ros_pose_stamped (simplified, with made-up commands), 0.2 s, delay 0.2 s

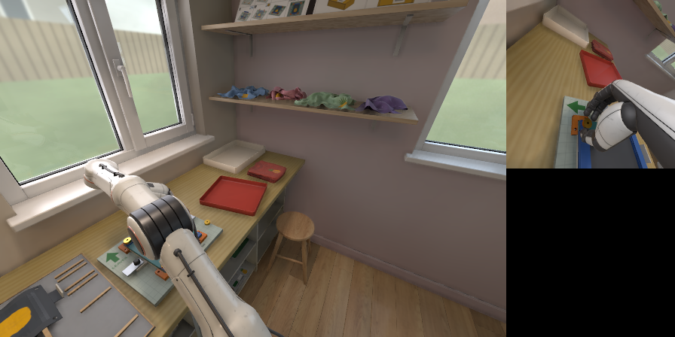R 757 -48 868, 0 0 -100, -11 -99 0, 30, tips 21 41 176, 34 92 178, 9 92 177, -14 57 94, -30 56 85. Base. Camera 9 95 1452, 64 -59 -49, -68 -73 0
pose: {position: {x: 0.7565, y: -0.0482, z: 0.8681}, orientation: {x: 0.998, y: -0.055, z: 0.000, w: 0.001}}
gripper: {position: 0.0295}
thumb: {thumb_x: 0.0213, thumb_y: 0.0410, thumb_z: 0.1762}
index: {index_x: 0.0338, index_y: 0.0917, index_z: 0.1778}
middle: {middle_x: 0.0087, middle_y: 0.0920, middle_z: 0.1774}
ring: {ring_x: -0.0142, ring_y: 0.0571, ring_z: 0.0938}
little: {little_x: -0.0301, little_y: 0.0556, little_z: 0.0848}
base: {forward: 0.0000, left: 0.0000, turn_left: 0.000}

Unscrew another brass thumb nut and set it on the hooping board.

pose: {position: {x: 0.7562, y: -0.0484, z: 0.8678}, orientation: {x: 0.999, y: -0.053, z: -0.003, w: 0.001}}
gripper: {position: 0.0189}
thumb: {thumb_x: 0.0213, thumb_y: 0.0490, thumb_z: 0.1762}
index: {index_x: 0.0338, index_y: 0.0877, index_z: 0.1778}
middle: {middle_x: 0.0087, middle_y: 0.0840, middle_z: 0.1774}
ring: {ring_x: -0.0143, ring_y: 0.0575, ring_z: 0.0936}
little: {little_x: -0.0297, little_y: 0.0557, little_z: 0.0848}
base: {forward: -0.0001, left: 0.0001, turn_left: 0.000}
